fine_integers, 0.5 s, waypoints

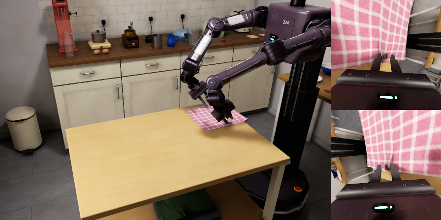R 459 -128 851, -57 24 -79, 81 0 -59, 26. L 458 84 848, -57 -24 -79, -81 0 59, 26. Base. Camera 1258 1172 1597, -33 -82 -47, -93 38 0
45875,-12774,85126,-18488,-16988,3565,2592,45846,8414,84843,18490,-17020,-3665,2610,0,0,0

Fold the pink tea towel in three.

49555,-12799,86247,-19378,-18246,2495,3639,49510,8419,86019,19315,-18289,-2495,3410,-30,-3,0
